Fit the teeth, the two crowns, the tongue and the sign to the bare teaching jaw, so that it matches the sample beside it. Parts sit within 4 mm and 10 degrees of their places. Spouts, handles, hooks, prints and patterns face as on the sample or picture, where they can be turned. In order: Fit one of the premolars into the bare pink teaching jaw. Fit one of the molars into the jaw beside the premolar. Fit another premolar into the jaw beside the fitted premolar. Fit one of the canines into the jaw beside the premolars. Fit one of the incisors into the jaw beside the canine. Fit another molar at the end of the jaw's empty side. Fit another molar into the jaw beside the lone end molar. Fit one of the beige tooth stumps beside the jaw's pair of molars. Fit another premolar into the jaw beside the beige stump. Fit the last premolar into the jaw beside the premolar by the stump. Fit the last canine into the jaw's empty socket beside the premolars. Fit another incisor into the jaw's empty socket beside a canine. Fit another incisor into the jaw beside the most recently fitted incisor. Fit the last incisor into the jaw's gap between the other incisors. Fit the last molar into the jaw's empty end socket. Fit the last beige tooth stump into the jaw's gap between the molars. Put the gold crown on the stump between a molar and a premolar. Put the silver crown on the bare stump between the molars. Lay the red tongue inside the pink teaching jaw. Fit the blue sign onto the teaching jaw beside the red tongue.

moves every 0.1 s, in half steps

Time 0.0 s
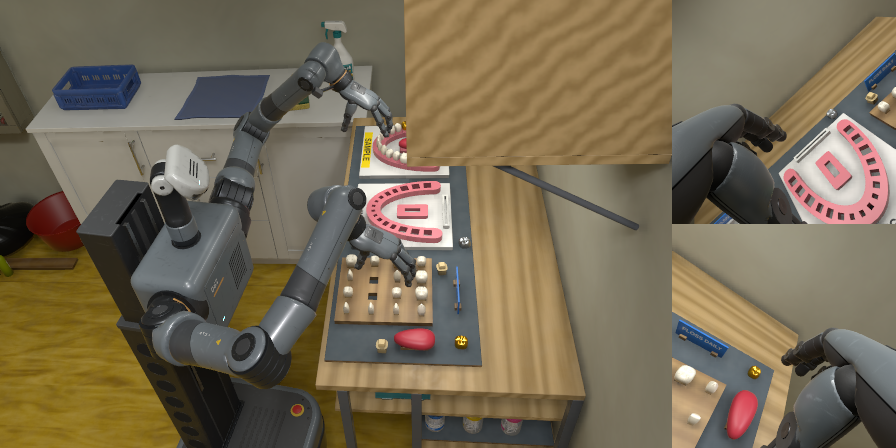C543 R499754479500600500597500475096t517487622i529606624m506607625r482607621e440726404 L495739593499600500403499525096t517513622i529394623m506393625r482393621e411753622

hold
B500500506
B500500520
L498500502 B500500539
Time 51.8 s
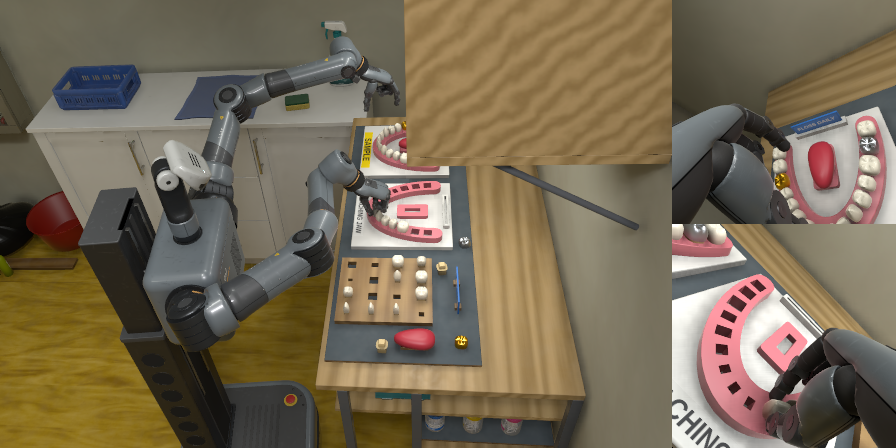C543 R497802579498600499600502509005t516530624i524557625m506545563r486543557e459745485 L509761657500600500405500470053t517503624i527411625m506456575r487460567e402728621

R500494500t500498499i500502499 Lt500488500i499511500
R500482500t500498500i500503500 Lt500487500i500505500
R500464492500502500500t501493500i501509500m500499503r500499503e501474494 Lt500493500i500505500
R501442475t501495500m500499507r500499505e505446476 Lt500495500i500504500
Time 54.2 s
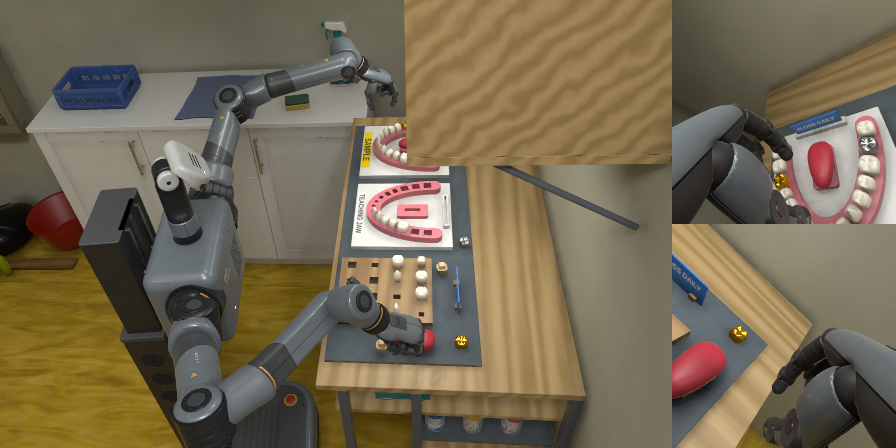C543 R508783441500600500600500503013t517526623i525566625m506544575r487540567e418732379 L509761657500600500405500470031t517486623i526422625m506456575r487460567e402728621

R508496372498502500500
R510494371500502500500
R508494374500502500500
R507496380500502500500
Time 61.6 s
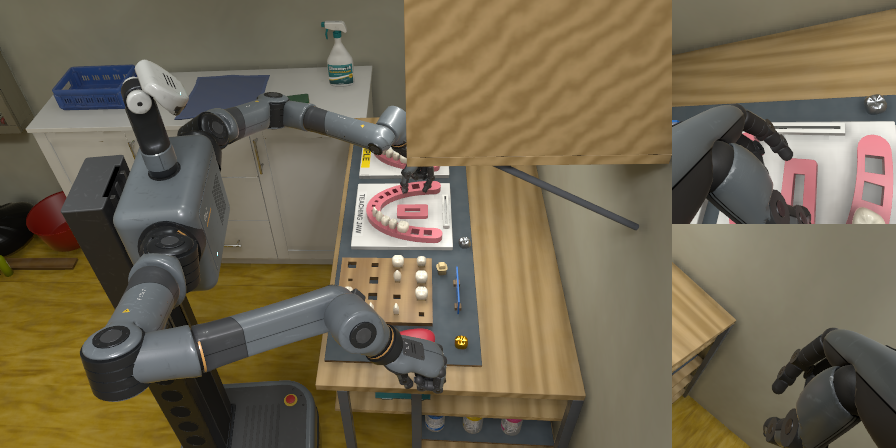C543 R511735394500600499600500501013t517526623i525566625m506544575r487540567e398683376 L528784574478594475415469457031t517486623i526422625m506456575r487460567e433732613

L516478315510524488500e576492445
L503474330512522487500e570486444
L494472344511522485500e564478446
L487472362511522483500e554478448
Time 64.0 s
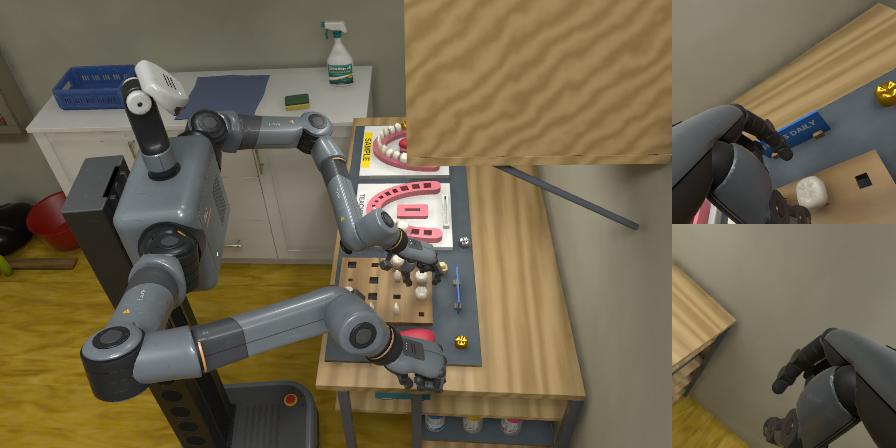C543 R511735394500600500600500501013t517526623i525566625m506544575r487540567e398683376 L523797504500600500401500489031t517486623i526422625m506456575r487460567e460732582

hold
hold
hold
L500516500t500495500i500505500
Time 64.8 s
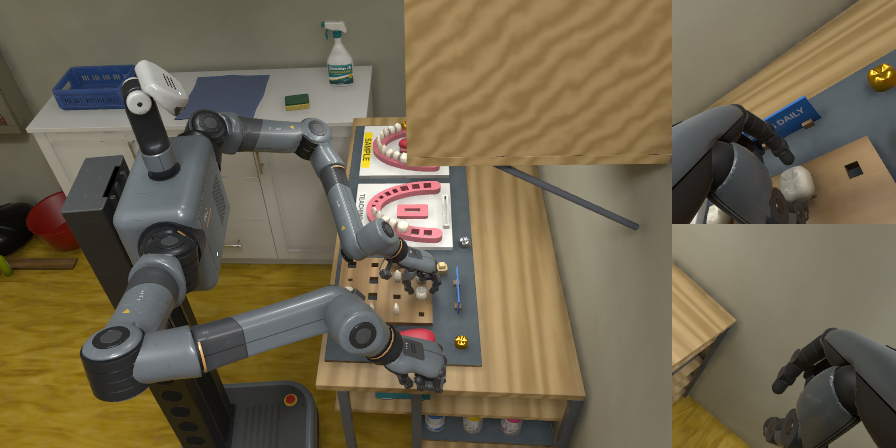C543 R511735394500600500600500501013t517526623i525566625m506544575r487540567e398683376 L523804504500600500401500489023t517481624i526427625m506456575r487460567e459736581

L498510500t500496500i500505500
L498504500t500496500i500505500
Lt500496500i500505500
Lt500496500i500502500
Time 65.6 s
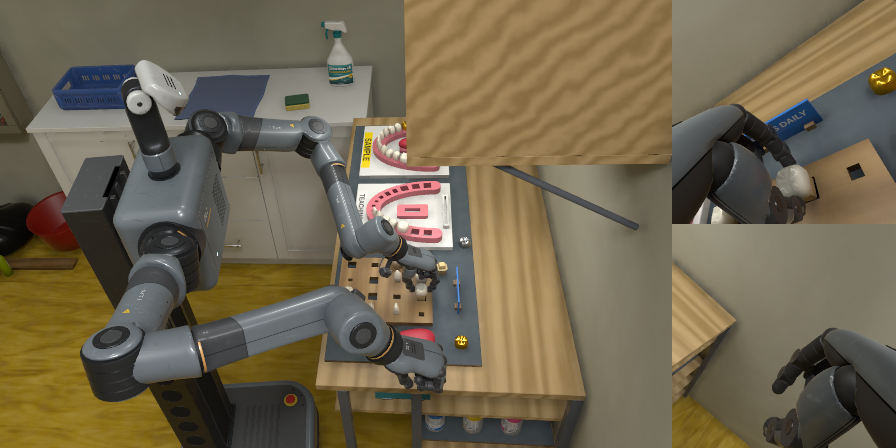C543 R511735394500600500600500501013t517526623i525566625m506544575r487540567e398683376 L523803504500600500401500489015t516476623i525434625m506456573r487460565e459735582

L503420524500490500500i499510497m500500497r500500497e505464522
L507422560500474500500t502490498m500500497r500500497e495466536
L512440598500456500500m500500497r500500497e485472546
L515468621500446502500m500500497r500500497e479486545
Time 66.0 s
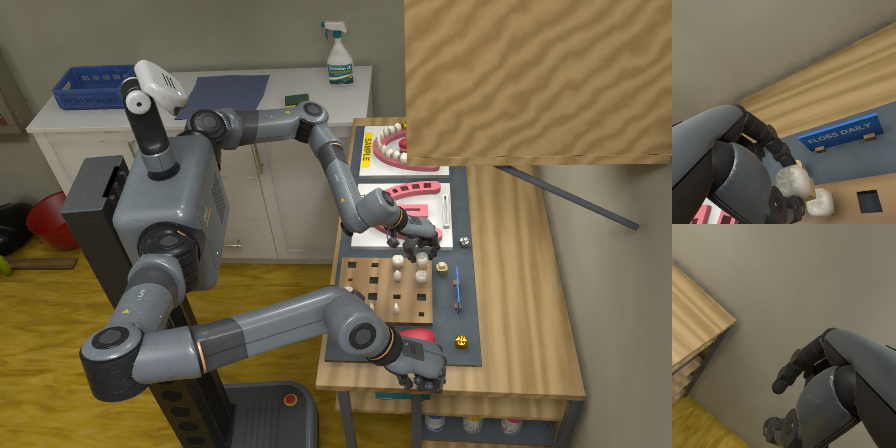C543 R511735394500600500600500501013t517526623i525566625m506544575r487540567e398683376 L525786519501600500406501465014t516476623i525434624m506456569r487460561e458728589

L517490629500442502500e476492542
L517500631500440500500m500500497r500499497e477492538
L518500633502440500500
L517500631502440502500t503490498m500500497r500499498
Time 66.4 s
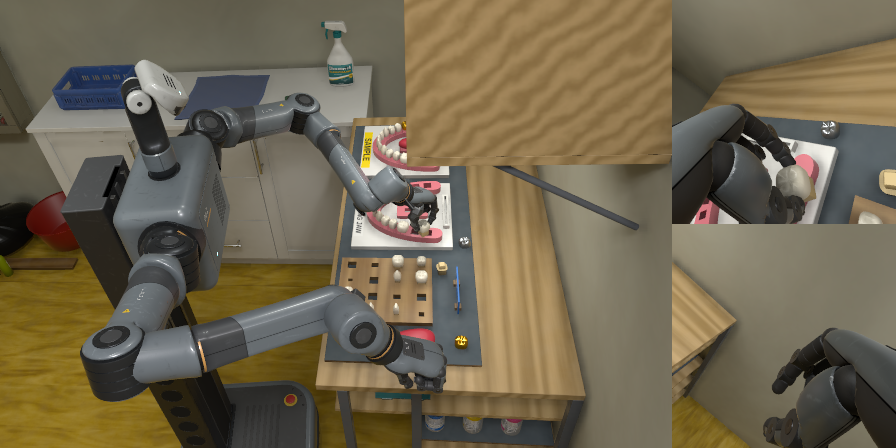C543 R511735395500600500600500501013t517526623i525566625m506544575r487540567e398683376 L529786549500600500431500428014t516476623i525434624m506456566r487459558e452726598

L517500631500440500500
L517500631500442500500e486494519
L517500631500442500500m500499499r500499499e494490511
L517498631502442500500e499496504
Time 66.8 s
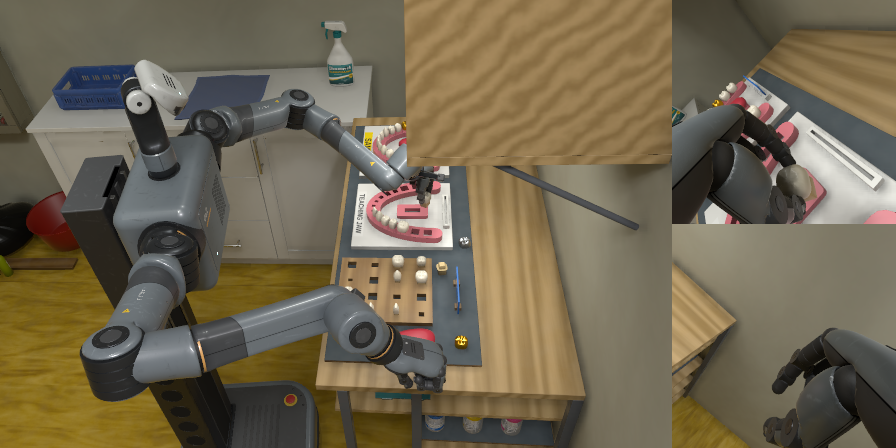C543 R511735395500600500600500501013t517526623i525566625m506544575r487540567e398683376 L533786577500600500470500405015t517476623i525434624m506456564r487458557e449725603

L517500629502442500500e504500497
L516504623500444500500e509498492
L514510614500450500500
L510526586502462500500
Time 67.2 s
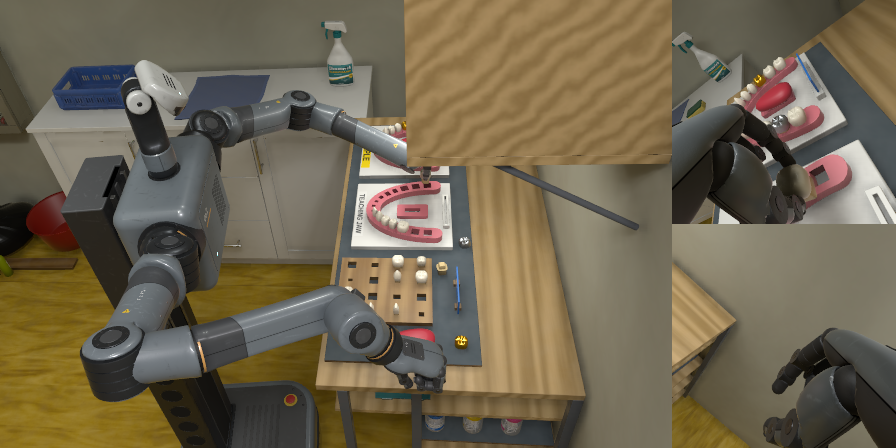C543 R511735394500600500600500501013t517526623i525566625m506544575r487540567e398683376 L536787601500600500506500400015t517476623i525434624m506455564r486458557e450725601

L507538554502476500500
L505536523502488500500
L501526506
L500514500
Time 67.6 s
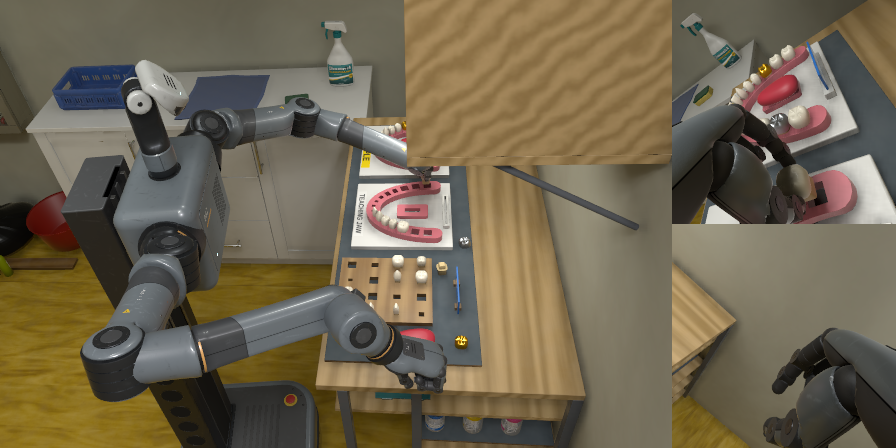C543 R511735394500600500600500501013t517526623i525566625m506544575r487540567e398683376 L537795609500600500518500402015t517476623i525434624m506455564r486458557e453728597

L500504498
hold
hold
L502500500
L504502499498498498500
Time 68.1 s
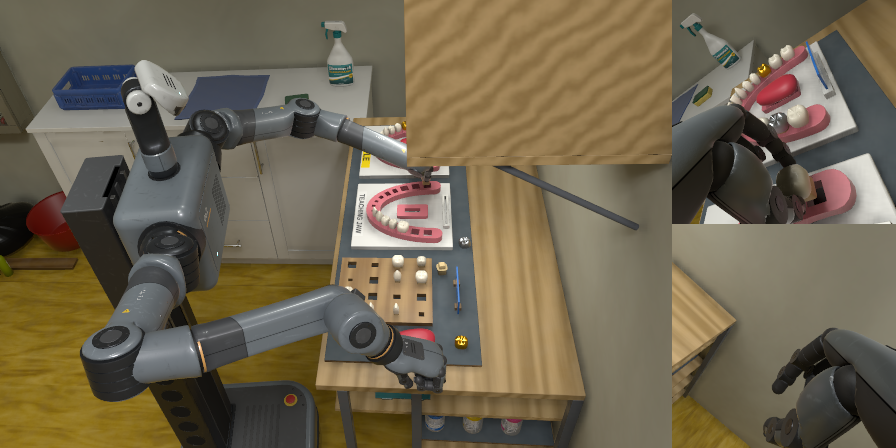C543 R511735395500600500600500501013t517526623i525566625m506544575r487540567e398683376 L537795608500600501518501402015t517476623i525434624m506455564r486458557e453729597

L504502499
L502502500
hold
hold
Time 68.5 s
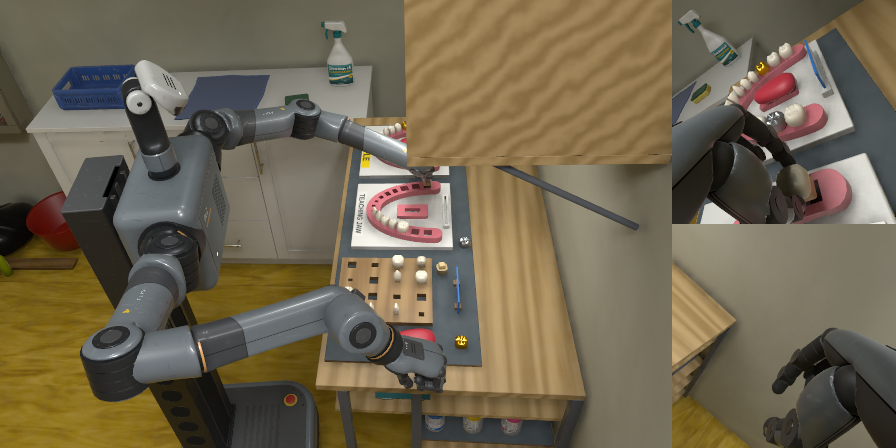C543 R511735394500600500600500501013t517526623i525566625m506544575r487540567e398683376 L538796608501600500518499402015t517476623i525434624m506455564r486458557e453729596

L500500500498498500500
hold
L500498500500500500500
hold
L500502500
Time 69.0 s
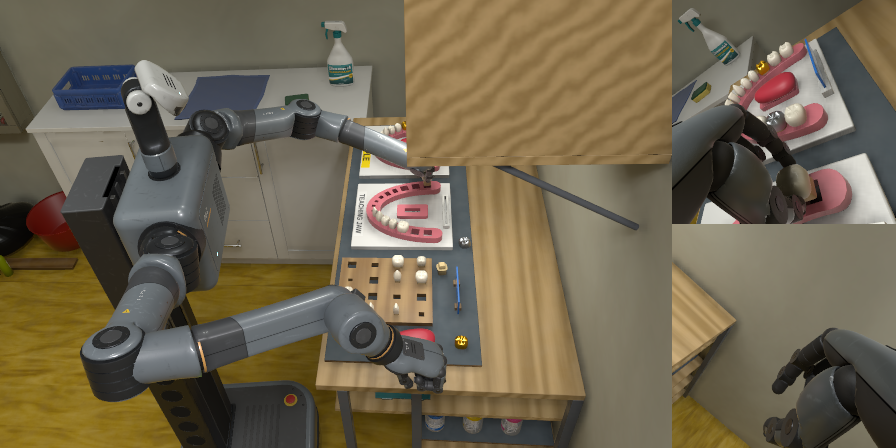C543 R511735394500600500600500501013t517526623i525566625m506544575r487540567e398683376 L538795608501600499519499402015t517476623i525434624m506455564r486458557e453729596

L500506502
L500508500
L500510500
L500510500
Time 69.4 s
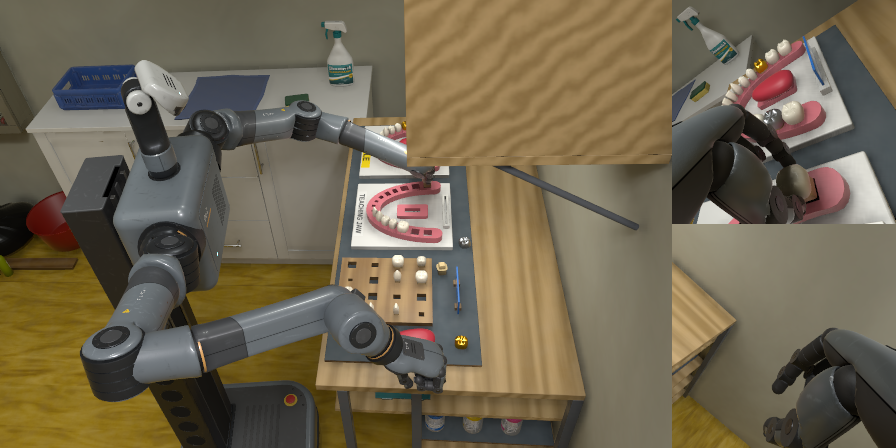C543 R511735394500600500600500501013t517526623i525566625m506544575r487540567e398683376 L538798608500600499519499402015t517476623i525434624m506455564r486458557e453730595

L498506500
L498502500
hold
hold
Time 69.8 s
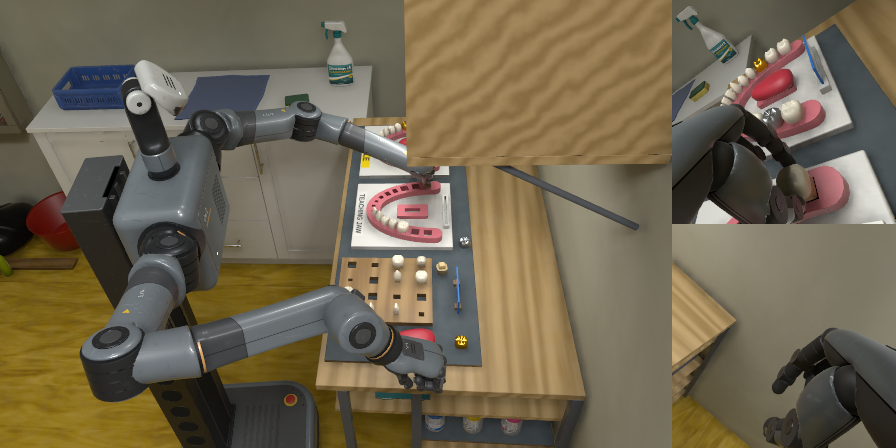C543 R511735394500600500600500501013t517526623i525566625m506544575r487540567e398683376 L538798608501600499519499402015t517476623i525434624m506455564r486458557e453730595

L500512500500498500500t502486497i499513496
L500522500t503485497i499514496
L500526500
L498530502
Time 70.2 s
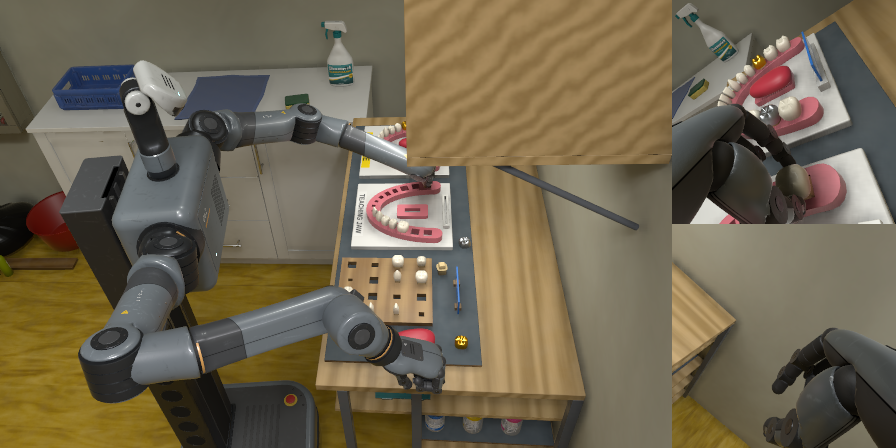C543 R511735394500600500600500501013t517526623i525566625m506544575r487540567e398683376 L538800608501600499520499402014t517476623i525435624m506455564r486458557e454731593

L498530502
R503500504500500500500 L500526502
L500520502
R502500502
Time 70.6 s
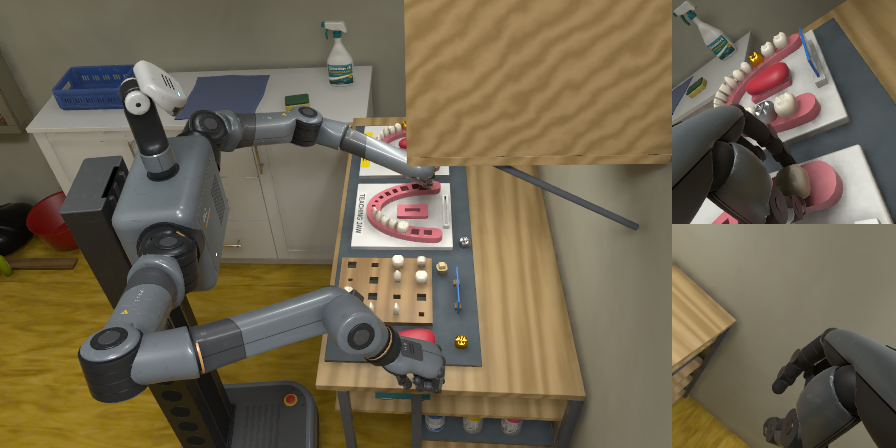C543 R511735394500600500600500501013t517526623i525566625m506544575r487540567e397683376 L538802608501600499520499402014t517476623i525435624m506455564r486458557e454732592

L498508500
L498500500
L498500502
L498500502500498500500
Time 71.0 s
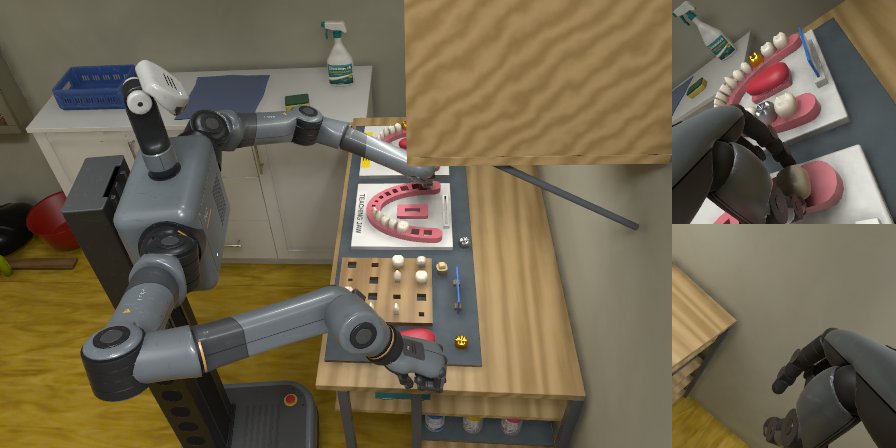C543 R511735395500600500600500501013t517526623i525566625m506544575r487540567e398683376 L538802608501600499520499402015t517476624i525435624m506455564r486458557e454732593

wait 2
Lt502488497i499510497
L500500500t501496499i500504499
L500498500t500501500i500499500
L500494500t500501500i500499500
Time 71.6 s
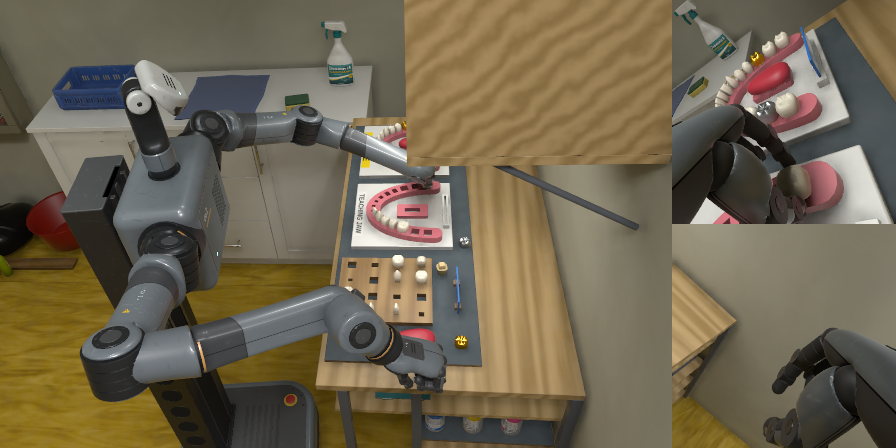C543 R511735394500600500600500501013t517526623i525566625m506544575r487540567e398683376 L538802608501600499521499402016t517477623i525434625m506455564r486458557e454732593

L500484500t500502500i500498500
L499470496500502500500t500502500i500498500e497480515
L495452478500512500500t500505500i500494500m500500502r500501502
L493442457500524500500t500508500i501490500m500501505r500501505
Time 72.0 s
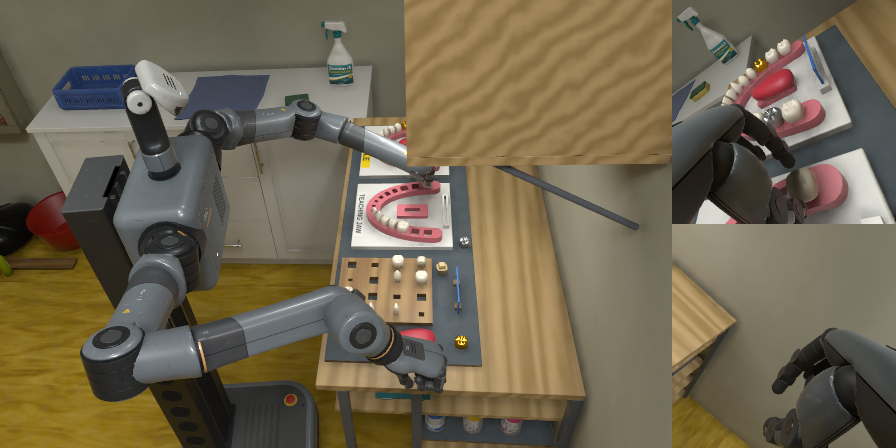C543 R511735394500600500600500501013t517526623i525566625m506544575r487540567e398683376 L538796606501600499517499401020t517480624i526431625m506455564r487458557e453729597

L488456423500540500500i501491500m500500506r500501505
L485478391500556502500t500504500m500500506r500501506
R500500498 L482494377500564502500m500500506r500501505e487494517
L482502375500564502500r500501504e492494510
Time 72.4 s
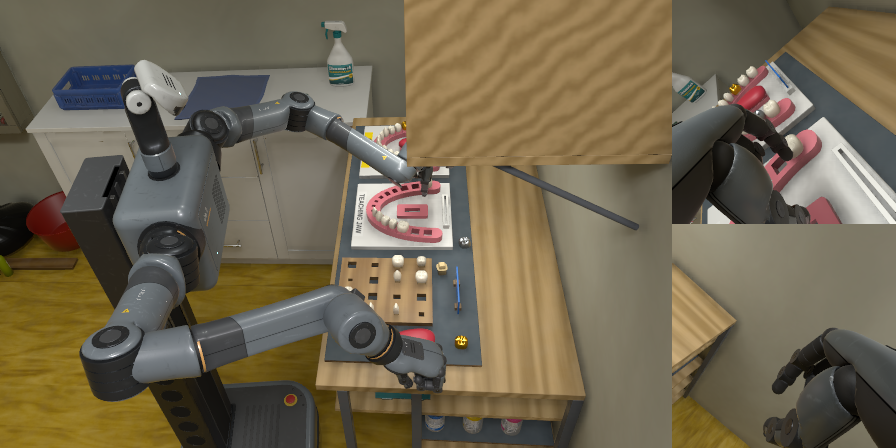C543 R511735395500600500600500501013t517526623i525566625m506544575r487540567e398683376 L535789588500600499484499401031t517486624i526422625m506456571r487459563e449726602

R500500500 L483502379500564500500m500500503e497496505
R500500502 L483504379500564500500r500500501
L483502379500564500500m500500501r500500501
L482502377498564500500
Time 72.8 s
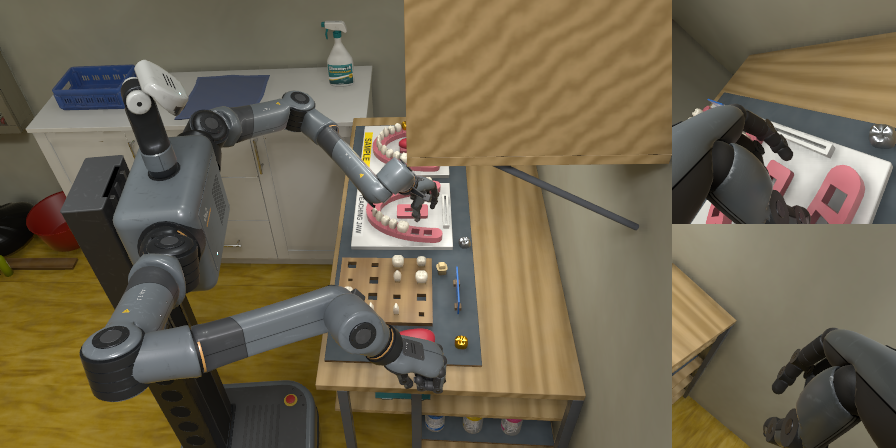C543 R511735395500600500600500501013t517526623i525566625m506544575r487540567e398683376 L531790558500600500435500424031t516486624i526422625m506456575r487460566e449727602

L483502379498564500500e513500485
L483502381500562500500e517496482
L481504383500560500500
L484508393500556500500
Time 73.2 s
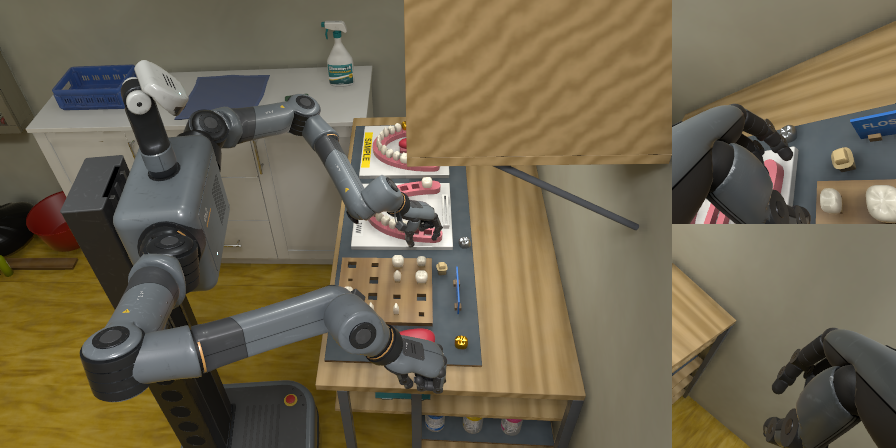C543 R511735394500600500600500501013t517526623i525566625m506544575r487540567e398683376 L527790532500600501407500463031t516486624i526422625m506456575r487460567e453727597

L488518415500546498500
L492530440498532498500
L496532470498516500500
L498524492498506500500e501504496
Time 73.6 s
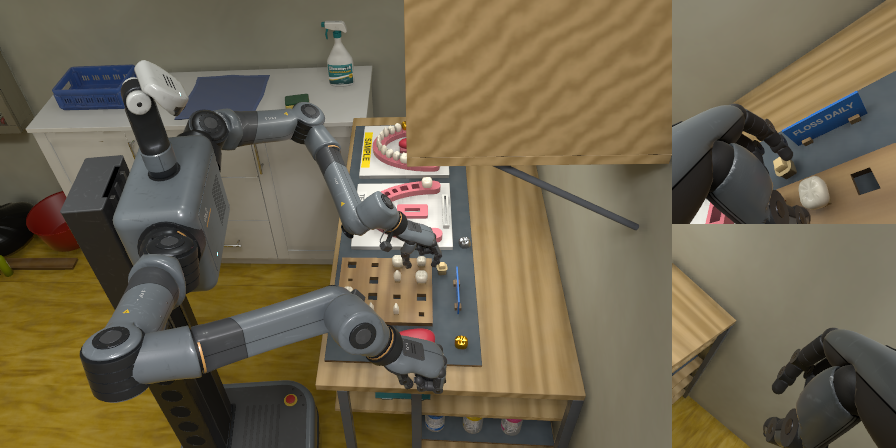C543 R511735394500600500600500501013t517526623i525566625m506544575r487540567e398683376 L525796518500600501401500488031t516486624i526422625m506456575r487460567e455731593

L500512500
L500504502
hold
hold
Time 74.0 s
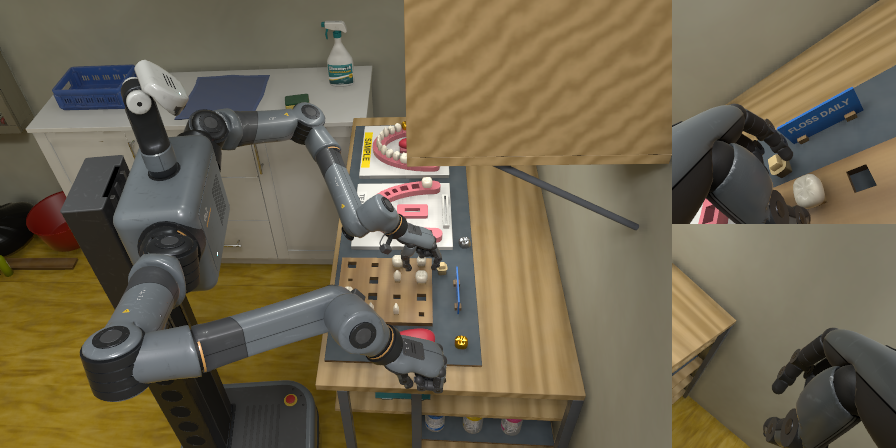C543 R511735395500600500600500501013t517526623i525566625m506544575r487540567e398683376 L525798517500600500401500489031t516486624i526422625m506456575r487460567e455731593

L500516500t501497500i500503500
L500532500t500495500i499505500
L500536502t500495500
L500532502t500496500i500505500
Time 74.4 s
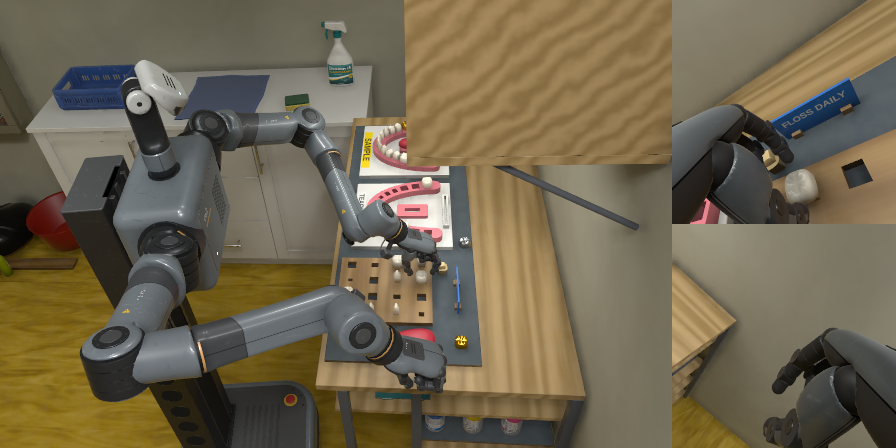C543 R511735394500600500600500501013t517526623i525566625m506544575r487540567e398683376 L525802517500600500401500489026t517483624i526425625m506456575r487460567e454733592

L500522500t500496500i500504500
L500510498t500496500i500504500
Lt500496500i500504500
Lt500496500i500504500
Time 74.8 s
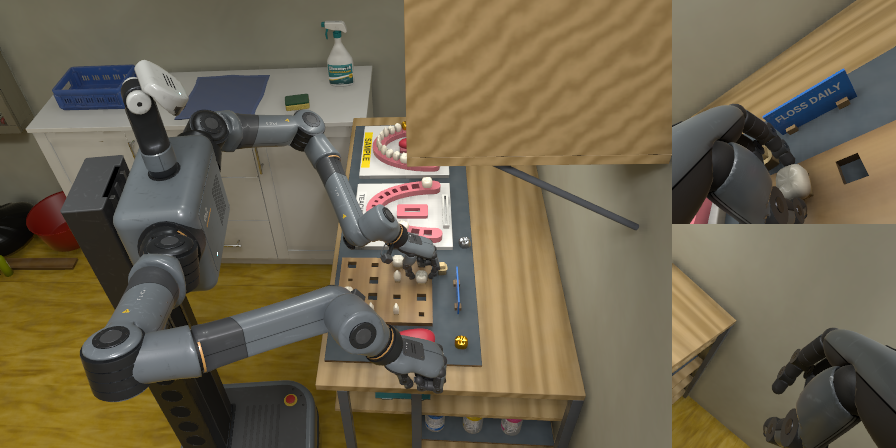C543 R511735394500600500600500501013t517526623i525566625m506544575r487540567e398683376 L525806517500600500401500489018t517478624i526431625m506456575r487460567e454735591

Lt500496500i500504500
L500498502t500496500i500504500
L500486502i500503499
L500470502500502500500t501493498i500506498m500500497r500500498
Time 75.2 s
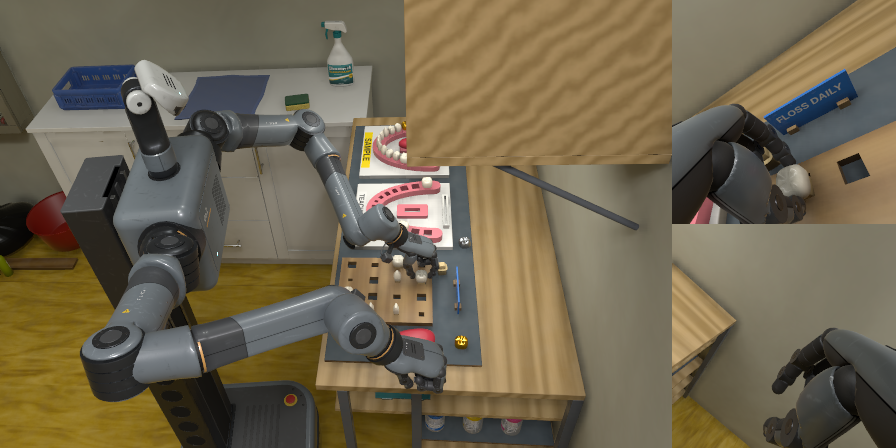C543 R511735394500600500600500501013t517526623i525566625m506544575r487540567e398683376 L525806518500600500401500489016t517476624i525433625m506456575r487460567e454734591

L500442508500504500500t501490497i499510497r500500497e502464520
L500420520500510500500m500500497
L502420559502526500500t501490498i499510497m500500497r500500497
L504438597500542500500m500500497r500500497
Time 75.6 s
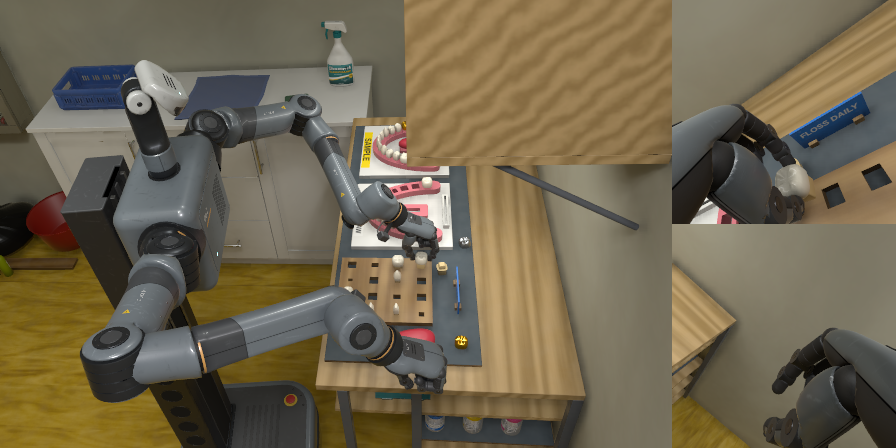C543 R511735394500600500600500501013t517526623i525566625m506544575r487540567e398683376 L525790524501600500400501499014t516475623i525434625m506456571r487460563e452725600

L507466621500552500500t502490498m500500497
L507490629500556502500m500500497r500500497e433430569
L507498619500552502500
L508498607500546500500t503490498m500500497r500500497
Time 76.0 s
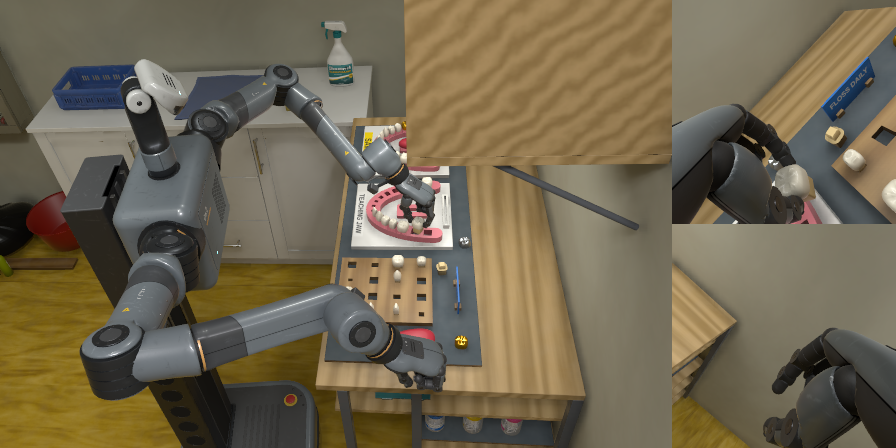C543 R511735395500600500600500501013t517526623i525566625m506544575r487540567e398683376 L527786550500600500408500538014t516475623i525434624m506456568r487460560e438710615

Re500500500 L509500598500544500500e477446515
R499500496 L509498592500540500500m500500497r500499498
L508498586502536500500
L504502589502540502500e495520505
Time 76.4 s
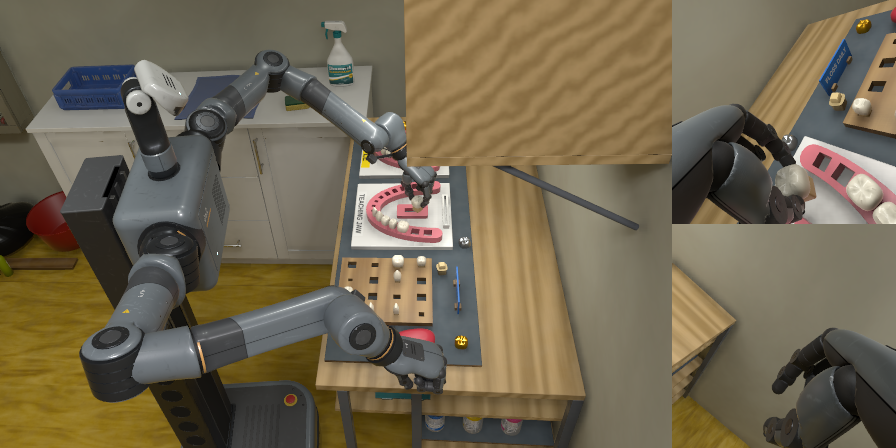C543 R511735394500600500600500501013t517526623i525566625m506544575r487540567e397683376 L528786571501600500423500564014t516475623i525434624m506456564r487459557e434703617

L505502601500546502500m500499499r500499499e496542503
R500500502 L505502611500550502500
R500500502 L507502611500550500500
L506508607500550500500
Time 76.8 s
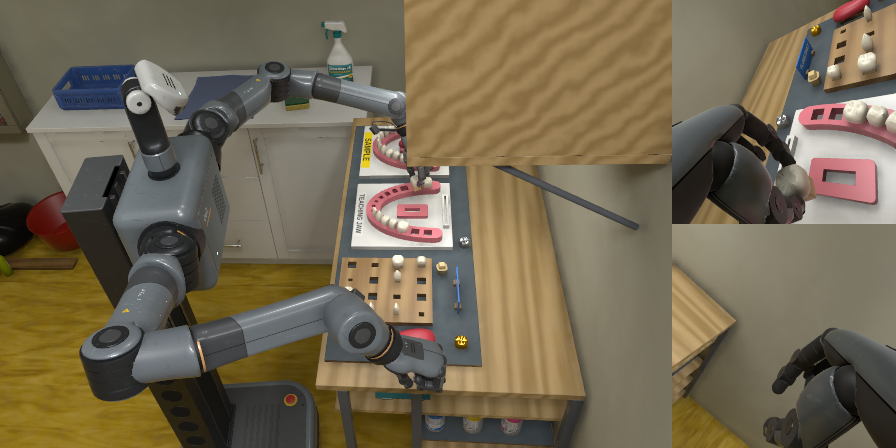C543 R511735395500600500600500501013t517526623i525566625m506544575r487540567e397683376 L530786594500600500451500587015t516475623i525434624m506455563r487458557e436712616

L503526583500540500500
L503540554502526500500
L501538526502514502500
L500528508502504502500
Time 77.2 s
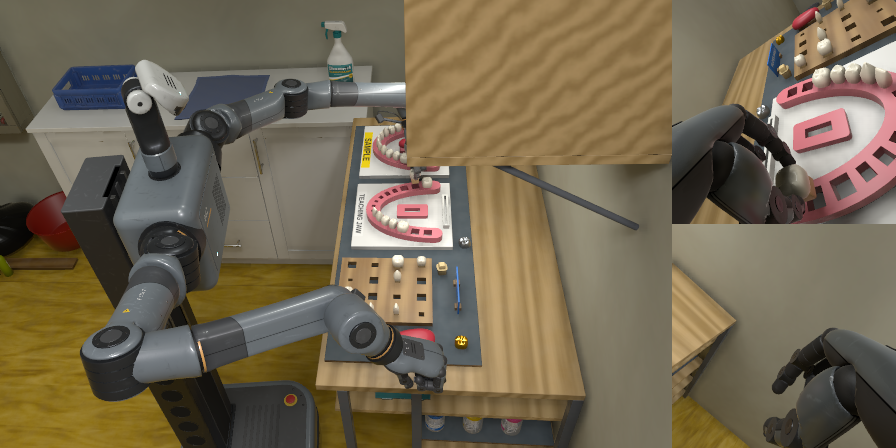C543 R511735395500600500600500501013t517526623i525566625m506544575r487540567e397683376 L531793607500600498471502596015t516475623i525434624m506455563r487458557e447720606

L498514502
L498504502
hold
hold
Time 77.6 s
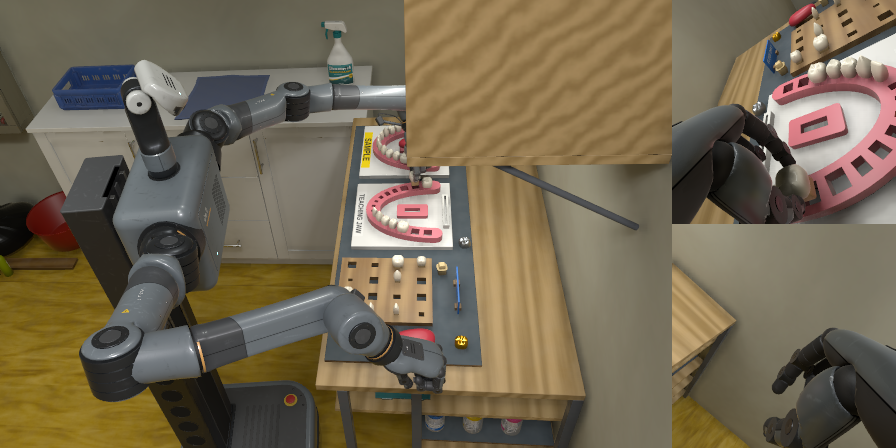C543 R511735394500600500600500501013t517526623i525566625m506544575r487540567e397683376 L530795608500600499471501596015t516475623i525434624m506455563r487458557e447721606

L502504500502498500500
L502508500500496498500
L500512500500496498500
L500512502
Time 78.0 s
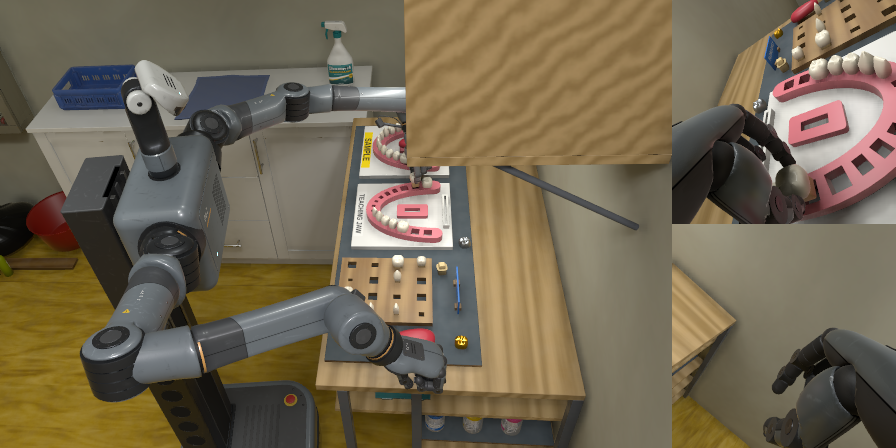C543 R511735394500600500600500501013t517526623i525566625m506544575r487540567e397683376 L531796608501600500469501595015t516475623i525434624m506455563r487458557e447721606

L498512502
L500512500
hold
hold
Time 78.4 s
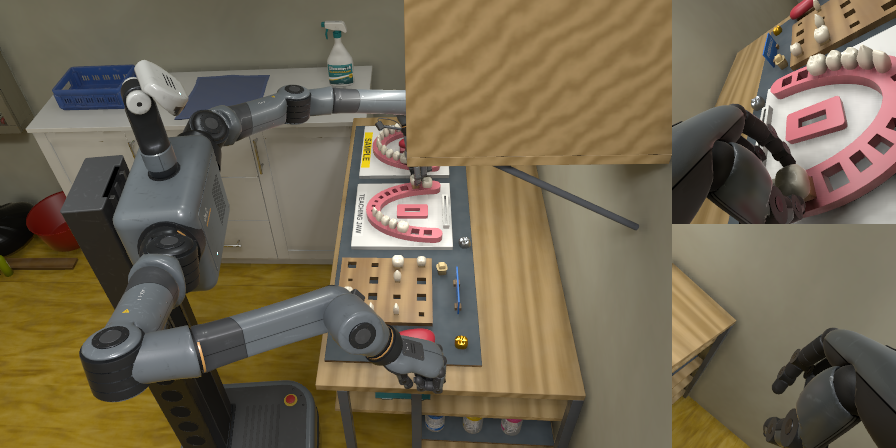C543 R511735394500600500600500501013t517526623i525566625m506544575r487540567e397683376 L531798608501600500468501595015t516475623i525434624m506455563r487458557e448723605

hold
L498512500t502488497i499511497r500499500
L498522500500498500500t503485497i499514496
L498528500
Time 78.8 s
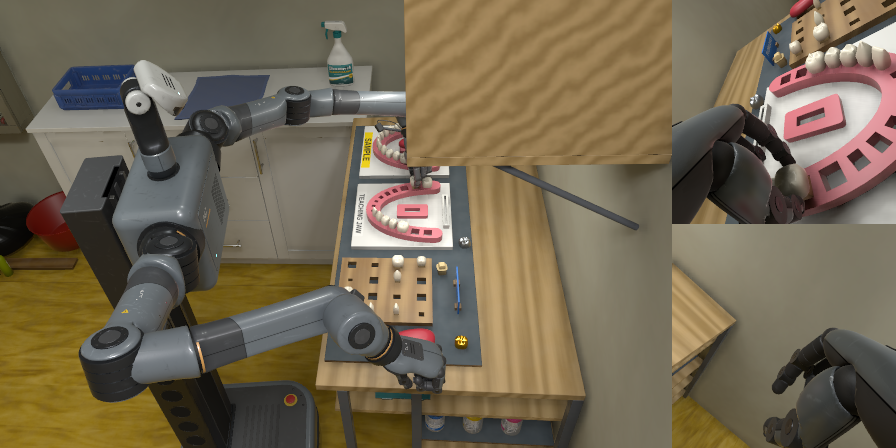C543 R511735394500600500600500501013t517526623i525566625m506544575r487540567e398683376 L531800608501600500468501595014t516475623i525434624m506455563r486457557e448723605

L500530502
L500528502
L500522502
L500518500
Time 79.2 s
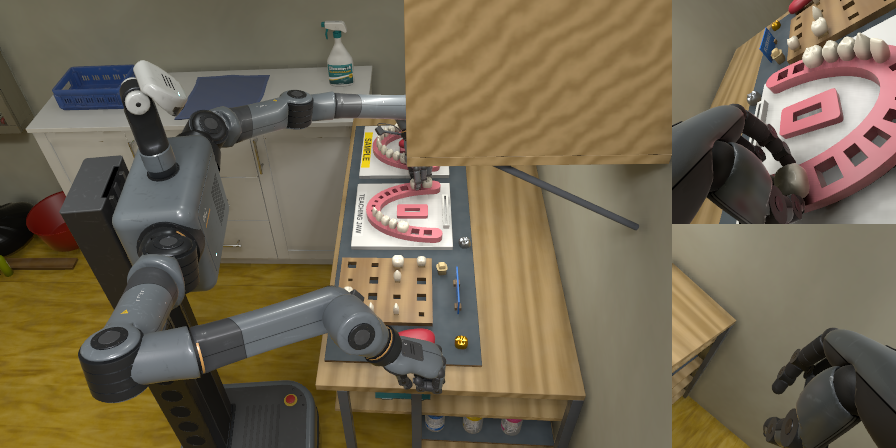C543 R511735394500600500600500501013t517526623i525566625m506544575r487540567e398683376 L531803608501600500467501595014t516475623i525434624m506455563r486457557e449725602

hold
L500510502
L500502502e495492507
R505500503 Le495492505
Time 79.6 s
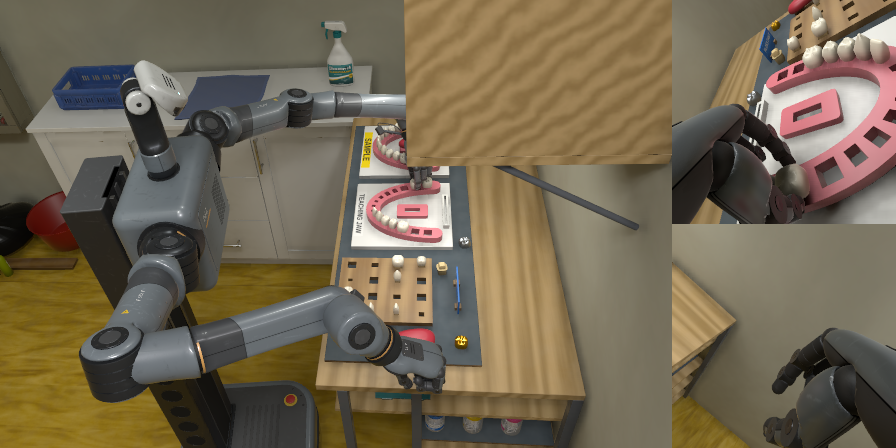C543 R511735394500600500600500501013t517526623i525566625m506544575r487540567e397683376 L531802608501600500468501595014t516475623i525434624m506455563r486457557e449724603

L498502500
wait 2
L500502500t503489498i499511497
Lt501496499i500504499
L500500500t500501500i500499500
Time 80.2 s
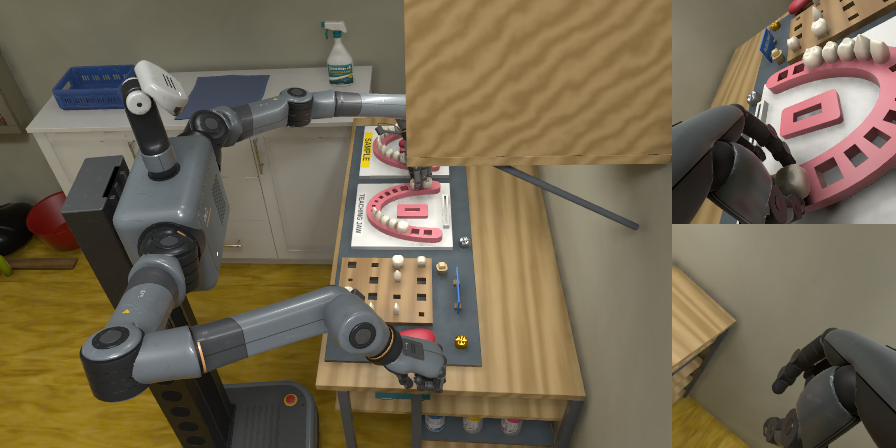C543 R511735394500600500600500501013t517526623i525566625m506544575r487540567e398683376 L531802608501600500468501595015t516476623i525433624m506455563r486457557e449724603

L500496500t500501500i500499500
L500486500t500502500i500498500
L500468498t500502500i500498500
L501442487t500505500i500494500m500500502r500501502
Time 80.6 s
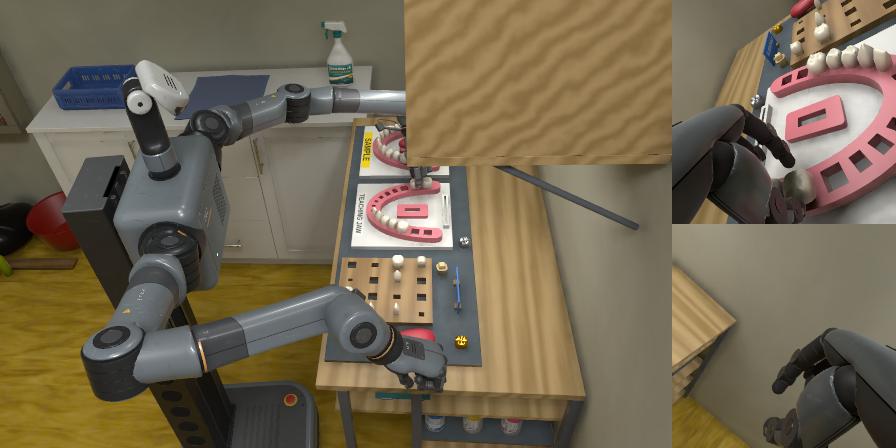C543 R512735395500600500600500501013t517526623i525566625m506544575r487540567e398683376 L531797607501600500467500595019t516478623i526431625m506455563r486457557e447722606

L502428469500498500500m500501505r500501505
L507444427t501503500m500500506r500502506e477462525
L513474387498498500500m500500506r500502506e492476510
R500502498 L517496366498498500500m500500506r500501505e505490497
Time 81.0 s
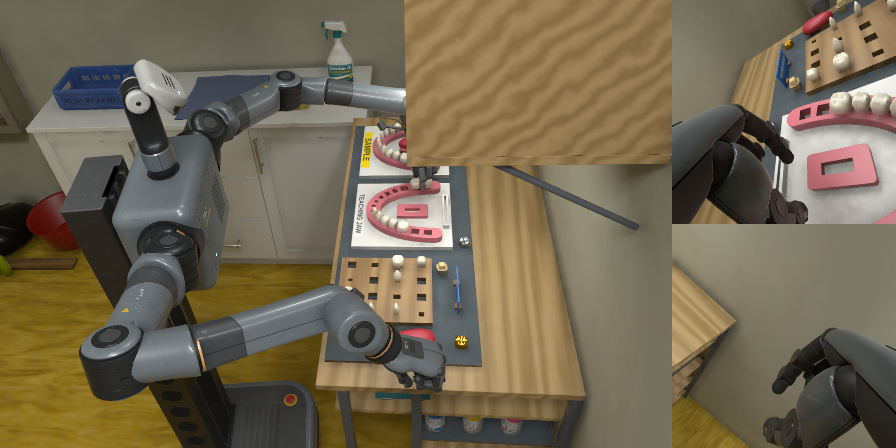C543 R511735395500600500600500501013t517526623i525566625m506544575r487540567e398683376 L532788593501600500466500594024t516481623i526426625m506455569r487459563e443715611

L520504361500496500500m500501505r500500504e518498486
L518506363e524502479
L515504366498498500500r500500501e531504471
L513504368498496500500m500500501e534504466
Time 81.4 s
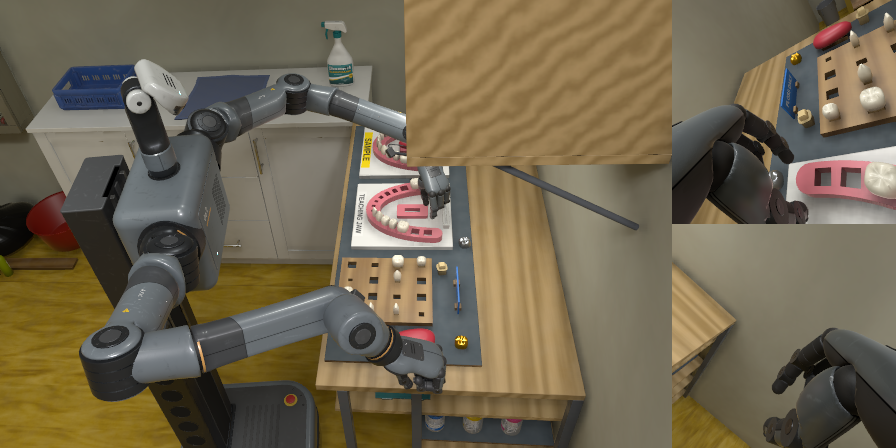C543 R511735394500600500600500501013t517526623i525566625m506544575r487540567e397683376 L537789559500600500464500593024t517482623i526426625m506456574r487460566e448715606

L515504370e536504460
R502500500 L514508372500498500500e537506453
R502500500 L514512383500498500500e540508447
L511522408500498498500
